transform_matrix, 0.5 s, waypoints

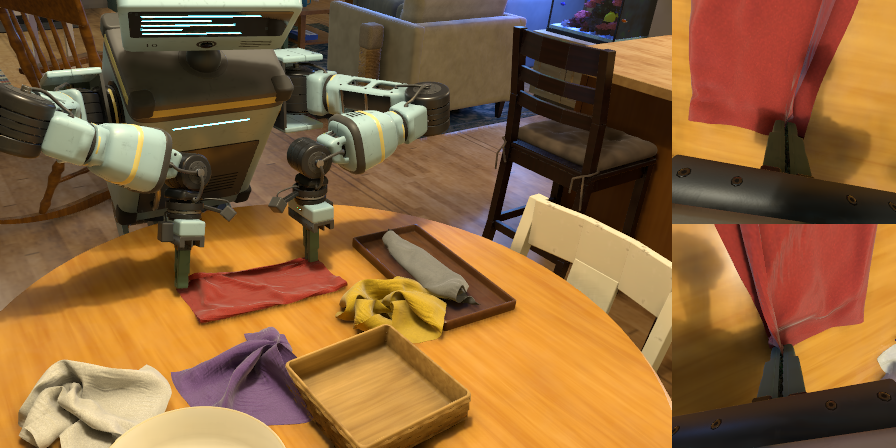R 406 -157 23, 31 -20 -93, 95 0 31, 2. L 423 114 21, 11 0 -99, -99 1 -11, 2. Base. Camera 1450 -469 717, -75 47 -47, 51 86 5
right matrix: 0.063 0.950 0.306 0.406 0.979 0.000 -0.204 -0.157 -0.194 0.313 -0.930 0.023; gripper: 0.002
left matrix: -0.006 -0.994 0.108 0.423 -1.000 0.005 -0.002 0.114 0.001 -0.108 -0.994 0.021; gripper: 0.002
base: 0.000 0.000 0.000

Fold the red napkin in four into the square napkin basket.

right matrix: 0.077 0.948 0.308 0.407 0.979 -0.013 -0.204 -0.157 -0.189 0.317 -0.929 0.025; gripper: 0.004
left matrix: -0.005 -0.994 0.107 0.424 -1.000 0.005 0.002 0.120 -0.002 -0.107 -0.994 0.020; gripper: 0.003
